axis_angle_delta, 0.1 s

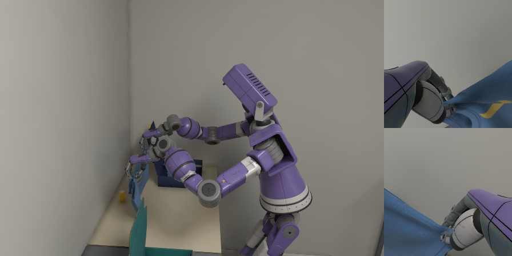R 646 -142 291, 26 1 -97, 96 4 26, 0, tips 16 41 123, 21 57 125, 4 56 125, -12 51 122. L 630 167 292, 26 1 -97, -96 -5 -26, 2, tips 16 -41 123, 21 -58 125, 4 -58 125, -13 -54 122. Base. Camera 263 1524 1008, 7 -94 -32, -99 -9 4

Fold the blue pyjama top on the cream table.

right position: 0.5 0.0 1.6; rotation: -0.04 -1.00 -0.01 1.4; gripper: 0.0; thumb: 0.0 1.1 -0.4; index: -0.1 -0.8 -0.3; middle: -0.1 -0.2 -0.1; ring: 0.0 0.1 0.0
left position: 0.5 0.1 1.6; rotation: 0.04 -1.00 0.02 1.2; gripper: 0.0; thumb: 0.1 -0.8 -0.2; index: 0.0 0.7 -0.3; middle: -0.1 0.2 -0.1; ring: 0.0 0.0 0.0
base: 0.0 0.0 0.0
